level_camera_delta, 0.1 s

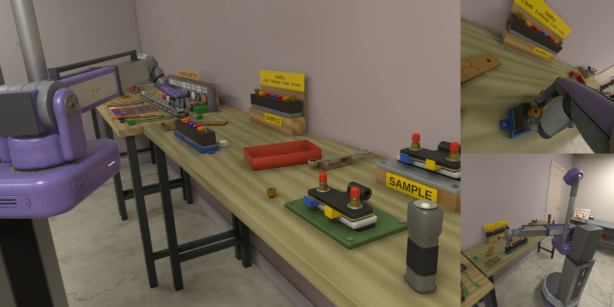R -228 295 1588, 0 100 1, 96 0 -29, 17, tips 14 31 122, 24 63 123, 6 63 122, -8 28 68, -17 30 57. Base. Camera 387, -2 29 96, 100 8 0

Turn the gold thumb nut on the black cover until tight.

R500499501499542500501t500500500i500501500m500501500r500500502l500500501 B500500500
